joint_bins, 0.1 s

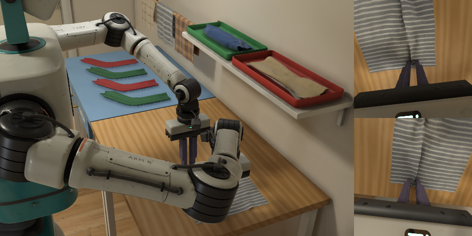R joints 73 26 -92 83 -103 77 -33, 492 -101 794, 0 5 -100, 100 3 0, 16. L joints 89 24 -115 85 -88 62 -28, 489 114 794, 1 -4 -100, -100 -3 -1, 16. Torso joints 372. Base. Camera 86 -823 1554, 31 81 -50, 93 -36 0

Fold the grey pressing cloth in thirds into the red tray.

128 127 128 127 128 128 128 25 128 127 128 127 129 129 127 24 128 128 128 128
